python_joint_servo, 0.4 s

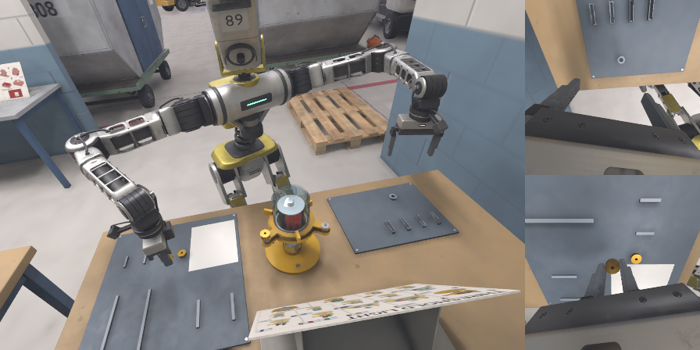R joints 112 92 -119 112 -93 84 -62, 335 -438 85, -1 0 -100, -99 13 1, 25. L joints 111 60 -109 91 -79 89 -9, 466 347 178, 0 0 -100, -62 -79 0, 110. Torso joints 368. Base. Camera 850 -358 676, -71 33 -63, 49 87 -10
right.servo_j([1.949, 1.602, -2.079, 1.955, -1.628, 1.460, -1.086])
right.gripper.move(0.025)
left.servo_j([1.942, 1.049, -1.906, 1.592, -1.386, 1.559, -0.154])
left.gripper.move(0.110)
torso.move(0.368)
base.move(0.000, 0.000, 0.000)

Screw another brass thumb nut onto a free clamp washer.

right.servo_j([1.966, 1.422, -2.002, 1.995, -1.532, 1.515, -1.174])
right.gripper.move(0.000)
